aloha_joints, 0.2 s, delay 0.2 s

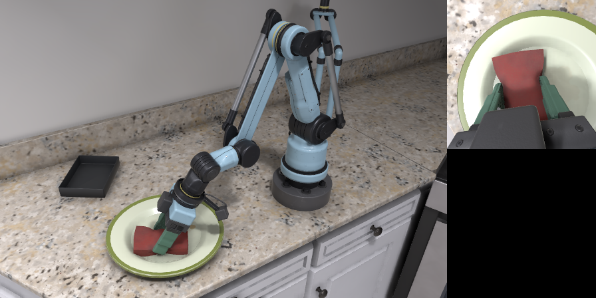R joints -50 25 154 -16 66 34, 298 276 25, 46 16 -88, 34 -94 0, 59. Camera 16 906 682, 18 -83 -53, -97 -22 1
[-0.878, 0.431, 2.687, -0.276, 1.144, 0.592, 0.63]

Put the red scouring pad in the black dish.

[-0.901, 0.373, 2.739, -0.281, 1.147, 0.615, 0.62]
